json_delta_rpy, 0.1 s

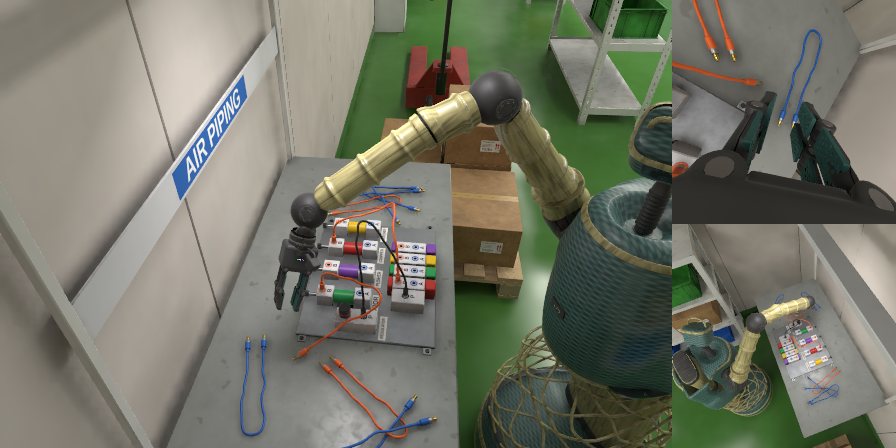R 894 -79 156, 35 36 -87, 93 -2 37, 30. Base. Camera 881 756 1078, -11 -76 -64, -98 17 -4

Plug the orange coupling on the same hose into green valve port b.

{"arm": {"position": {"x": -1.6, "y": 7.1, "z": -7.0}, "rotation": {"roll": 2.5, "pitch": 1.7, "yaw": -6.2}, "grip": 0.28}}
